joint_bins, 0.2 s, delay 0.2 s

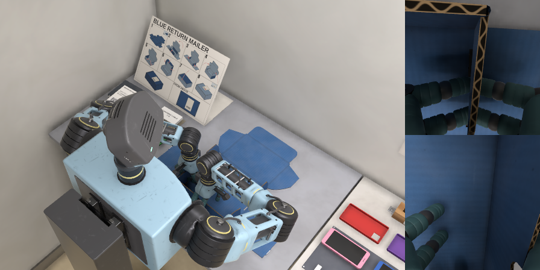R joints 57 16 -93 97 61 -83 -97, 336 9 18, -7 0 -100, -100 0 7, 67, tips 19 -40 129, 19 43 129, -19 44 129, -19 -39 129. L joints 45 39 -77 105 53 -82 -26, 385 128 5, -1 0 -100, 0 100 0, 0, tips 18 5 106, 19 -7 107, -19 -5 106, -19 4 106. Torso joints 802. Base. Camera -309 -546 1410, 48 43 -77, 66 -75 0

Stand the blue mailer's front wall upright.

128 128 128 128 128 128 128 167 128 127 128 128 128 128 128 128 128 128 127 128 130 127 128 126 130 127 123 16 128 134 129 128 122 129 128 122 128 128 134 128 128 128 128 128
